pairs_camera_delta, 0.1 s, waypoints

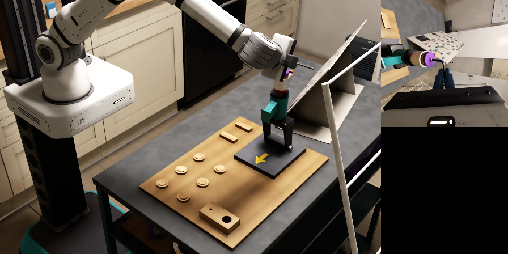R 278 -176 1319, 55 1 83, 30 -93 -19, 4. Base. Camera 969, -2 -81 -58

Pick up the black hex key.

position x=-1 y=+2 z=+1 rotation rx=+0.0 ry=+1.4 rz=+1.1 grip=-4
